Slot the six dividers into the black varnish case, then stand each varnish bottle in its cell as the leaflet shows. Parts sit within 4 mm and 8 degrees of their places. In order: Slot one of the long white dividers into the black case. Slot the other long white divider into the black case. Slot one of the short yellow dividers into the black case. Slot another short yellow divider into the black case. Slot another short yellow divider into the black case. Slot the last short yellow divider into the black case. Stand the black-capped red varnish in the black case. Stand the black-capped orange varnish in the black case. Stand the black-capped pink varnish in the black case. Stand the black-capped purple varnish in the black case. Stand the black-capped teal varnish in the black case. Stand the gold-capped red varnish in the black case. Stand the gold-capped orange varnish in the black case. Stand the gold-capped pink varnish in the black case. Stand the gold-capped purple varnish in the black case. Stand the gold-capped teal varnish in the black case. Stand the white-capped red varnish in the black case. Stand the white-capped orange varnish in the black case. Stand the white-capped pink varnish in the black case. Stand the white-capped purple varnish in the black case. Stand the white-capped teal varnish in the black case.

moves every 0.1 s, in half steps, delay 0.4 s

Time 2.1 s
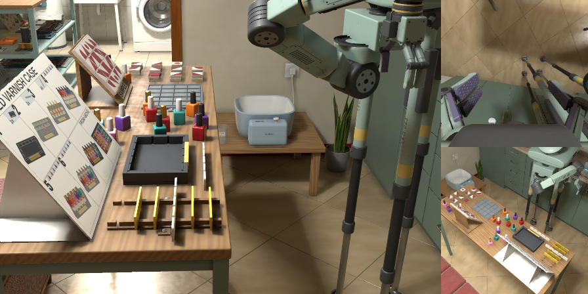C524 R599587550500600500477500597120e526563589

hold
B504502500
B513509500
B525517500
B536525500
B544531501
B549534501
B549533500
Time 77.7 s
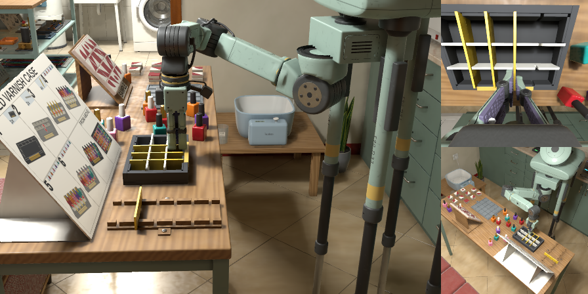C524 R472628553500600501495499600005e488584640

R500458496500502500500
R497440486500508500500
R494440474500516500500
R493456456500526500500
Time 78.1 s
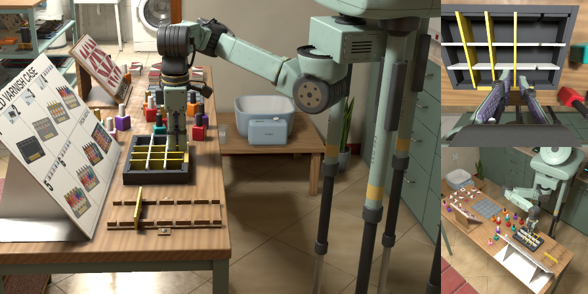C524 R472628553500600501495499600016e488584640

R491476444500532500500
R488492437500536500500
R488498435500538500500
R488500433500538502500
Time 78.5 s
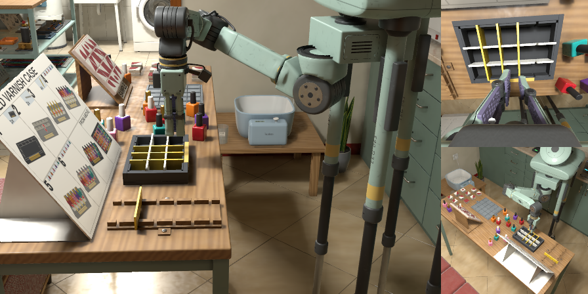C524 R471616549500600500503500600016e488578636

R488500435500538502500
R488500435498538502500
R488500435498538500500e482508439
R490502432500538500500e482514435
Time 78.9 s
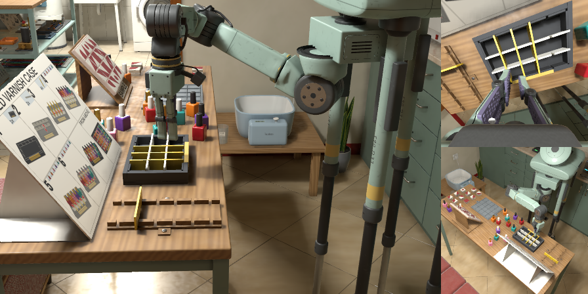C524 R468614535501600501529499596016e485572624

R488504435500538502500
R490500434498538502500
R490498434498538502500
R488500435500538502500
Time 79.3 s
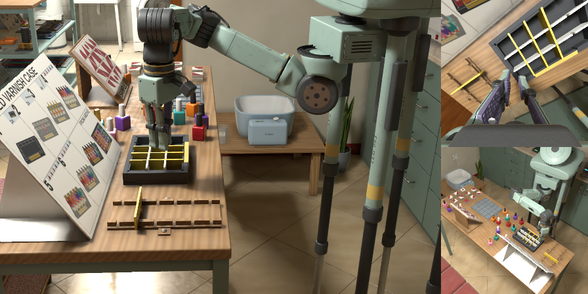C524 R466614521501600501555499584016e482570610

R488500437500536502500
R488500437498536500500
R488500435498538500500
R488502433500538502500
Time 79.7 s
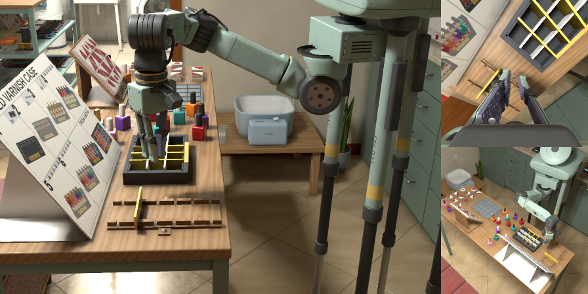C524 R464614507500600501576499565016e481570596

R488502433500538502500
R488500435498538502500
R488500437498538502500
R491502444500532502500
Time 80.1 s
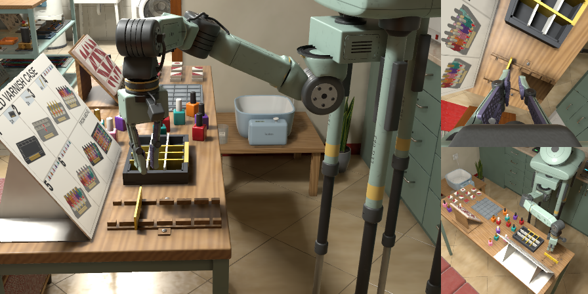C524 R461614494501600500591499542016e482570581

R493506454500524502500
R494516470498516502500
R497526486498508502500
R498524496
